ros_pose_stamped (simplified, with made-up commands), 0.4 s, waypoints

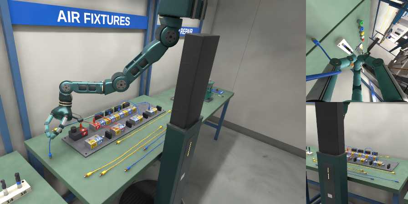R 304 523 173, -41 73 -54, -27 47 84, 3, tips 0 -10 153, 8 5 153, -8 5 153. Base. Camera -463 875 730, 50 -76 -41, -80 -59 12
pose: {position: {x: 0.3041, y: 0.5228, z: 0.1728}, orientation: {x: 0.222, y: -0.850, z: -0.463, w: 0.119}}
gripper: {position: 0.0028}
thumb: {thumb_x: 0.0000, thumb_y: -0.0101, thumb_z: 0.1533}
index: {index_x: 0.0083, index_y: 0.0048, index_z: 0.1525}
middle: {middle_x: -0.0081, middle_y: 0.0047, middle_z: 0.1526}
base: {forward: 0.0000, left: 0.0000, turn_left: 0.000}

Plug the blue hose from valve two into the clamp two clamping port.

pose: {position: {x: 0.2946, y: 0.5231, z: 0.1630}, orientation: {x: 0.232, y: -0.851, z: -0.454, w: 0.123}}
thumb: {thumb_x: 0.0000, thumb_y: -0.0093, thumb_z: 0.1525}
index: {index_x: 0.0083, index_y: 0.0052, index_z: 0.1526}
middle: {middle_x: -0.0080, middle_y: 0.0051, middle_z: 0.1527}
